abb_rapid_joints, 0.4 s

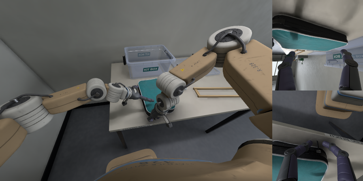R joints 102 21 -122 128 -63 -17 96, 305 -194 799, 12 1 -99, -11 99 -1, 27, tips 0 -22 146, 0 21 146. L joints 74 1 -87 80 -33 -21 -7, 449 -163 882, 33 -72 -61, 91 41 0, 126, tips 0 75 146, 0 -74 147. Torso joints 454. Base. Head -15 48. Camera 102 -22 1321, 65 -17 -74, -26 -97 0
T_ROB_R: MoveAbsJ [101.7,21.4,-121.8,128.0,-63.1,-16.5,95.5], vmax, fine, tool0;
T_ROB_R: g_MoveTo 27.0;
T_ROB_R: Set_thumb [0.0,-22.1,146.1];
T_ROB_R: Set_index [0.0,21.5,146.4];
T_ROB_L: MoveAbsJ [73.7,0.8,-87.3,80.1,-33.2,-21.4,-7.4], vmax, fine, tool0;
T_ROB_L: g_MoveTo 126.1;
T_ROB_L: Set_thumb [0.0,74.5,146.0];
T_ROB_L: Set_index [0.0,-74.0,146.6];
Set_torso [453.9];
Set_base [0.0,0.0,0.0];
Set_head [-14.9,47.9];

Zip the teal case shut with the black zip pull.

T_ROB_R: MoveAbsJ [101.5,21.2,-121.5,126.8,-62.9,-14.9,93.6], vmax, fine, tool0;
T_ROB_R: g_MoveTo 22.9;
T_ROB_R: Set_thumb [0.0,-19.1,145.1];
T_ROB_R: Set_index [0.0,17.5,145.4];
T_ROB_L: MoveAbsJ [73.7,0.8,-87.3,80.0,-33.2,-21.4,-7.4], vmax, fine, tool0;
Set_base [-0.1,0.1,0.0];
